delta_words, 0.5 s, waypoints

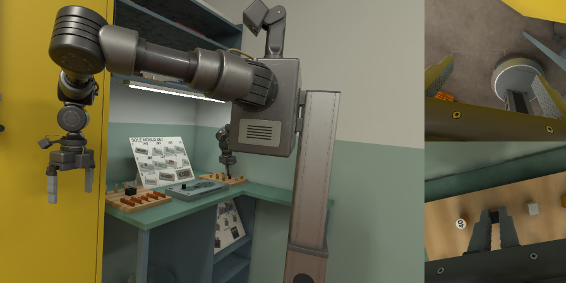R 144 360 1813, 20 94 28, 81 0 -58, 12. L -374 239 738, 0 100 0, 33 0 94, 110. Base. Camera 409, 1 9 100, 100 -8 0

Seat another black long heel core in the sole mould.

R left 2 up 30 near 3 tipaway 0 close 12 L right 0 B500500500
